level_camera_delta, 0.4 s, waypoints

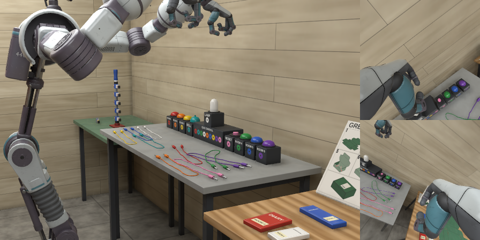R 19 -38 1630, 0 100 0, 93 0 36, 10, tips 24 37 133, 26 80 135, 9 54 93. L 195 -15 2174, 0 100 0, -93 0 -36, 10, tips 24 -37 133, 26 -80 135, 8 -55 93. Base. Camera 553, 0 17 98, 100 1 0

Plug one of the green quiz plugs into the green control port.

R499499500500500500499t500500500i500500500m500500500 L499499500500500500501t500500500i500500500m500500500 B503430512
